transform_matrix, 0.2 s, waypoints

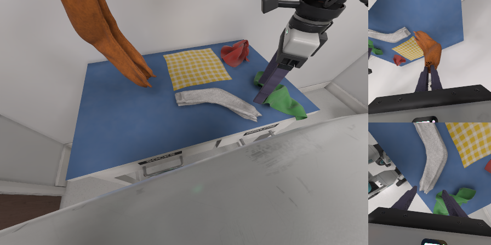R 336 -345 862, 0 0 -100, 71 -71 0, 84. L 448 49 1128, 64 -30 -71, 43 90 0, 8. Base. Head -19 58. Camera 135 -22 1138, 50 -17 -85, -32 -95 0
right matrix: 0.706 0.709 0.000 0.336 0.709 -0.706 0.004 -0.345 0.003 -0.003 -1.000 0.862; gripper: 0.084
left matrix: -0.638 0.429 0.639 0.448 0.303 0.903 -0.304 0.049 -0.708 0.000 -0.706 1.128; gripper: 0.008
base: 0.000 0.000 0.000
head: -0.327 1.014

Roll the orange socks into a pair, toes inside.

right matrix: 0.706 0.709 0.000 0.336 0.709 -0.706 0.005 -0.344 0.003 -0.003 -1.000 0.862
left matrix: -0.657 0.358 0.664 0.452 0.252 0.934 -0.255 0.048 -0.711 0.000 -0.703 1.141
